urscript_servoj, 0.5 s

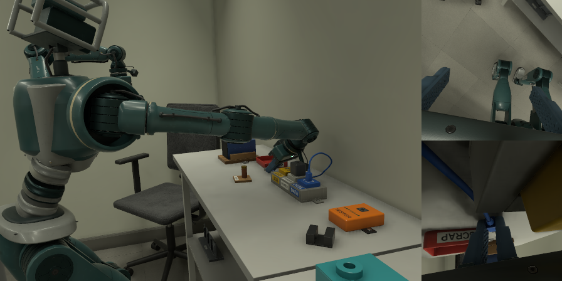R joints 78 34 -89 35 -45 80 -96, 613 -260 16, 4 70 -71, -100 5 0, 12. L joints -16 127 36 118 -51 86 -136, 346 273 243, 0 0 -100, 0 -100 0, 110. Torso joints 300. Base. Camera -327 -1000 364, 65 73 -20, 74 -67 -6
servoj([1.3690, 0.5999, -1.5601, 0.6046, -0.7864, 1.3926, -1.6687]) # right
rq_move(228) # right
servoj([-0.2733, 2.2192, 0.6274, 2.0625, -0.8971, 1.5003, -2.3793]) # left
rq_move(0) # left
set_torso([0.300])
set_base([0.000, 0.000, 0.0000])

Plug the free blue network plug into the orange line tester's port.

servoj([1.4538, 0.6622, -1.5615, 0.7214, -0.8108, 1.4160, -1.5608]) # right
rq_move(254) # right
set_base([0.000, 0.000, -0.0001])
